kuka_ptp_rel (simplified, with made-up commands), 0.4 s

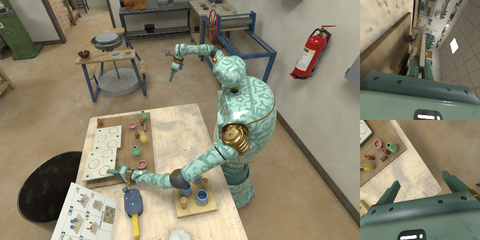R joints 120 75 -90 116 125 -111 81, 478 -377 1078, 34 -2 -94, -8 -100 0, 110. L joints 66 29 -91 48 -57 -38 -109, 759 293 817, 99 -7 -9, 9 0 100, 9. Torso joints 278. Base. Camera 236 785 1828, 12 -69 -72, -99 -14 -3

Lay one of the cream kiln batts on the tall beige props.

R: PTP_REL {A1 0.04, A2 0.03, A3 0.01, A4 0.08, A5 0.04, A6 -0.04, A7 0.07}
L: PTP_REL {A1 0.39, A2 1.80, A3 0.95, A4 3.65, A5 1.94, A6 -0.54, A7 -2.82}
L: GRIP(0.0)
